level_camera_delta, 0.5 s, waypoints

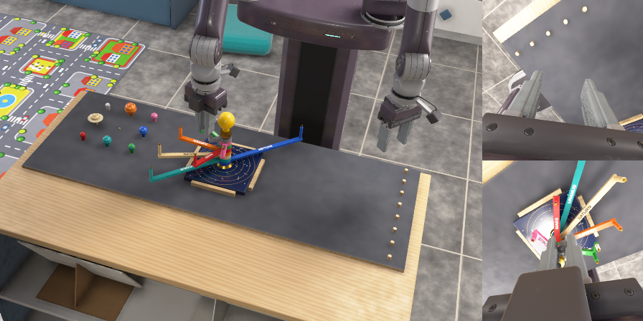R -44 980 1217, 0 100 1, -81 0 59, 14. L 419 977 1183, 0 100 0, -86 0 -51, 54. Base. Camera 1156, 3 67 75, 100 -5 0

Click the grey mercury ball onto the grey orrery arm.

R504502508500500500486 L500500500 B500500500
